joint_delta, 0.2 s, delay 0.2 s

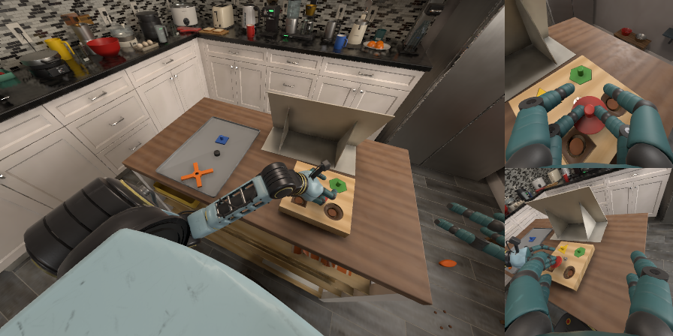R joints -15 60 26 133 -91 55 -87, 464 -239 1113, 64 60 -47, 53 -80 -29, 112, tips 19 -66 131, 19 66 131, -19 66 131, -19 -66 131. L joints 6 14 -30 127 14 -69 95, 481 23 975, 66 -46 -59, -57 -82 0, 38, tips 19 27 131, 19 -27 131, -19 -13 132, -19 14 131. Torso joints 738. Base. Head 35 51. Camera 114 43 1433, 51 36 -78, 57 -82 0

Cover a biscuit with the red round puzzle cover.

R500500500501500500500500 L535453432414514546456499t500499500i500501500m500511496r500489495 B500500500
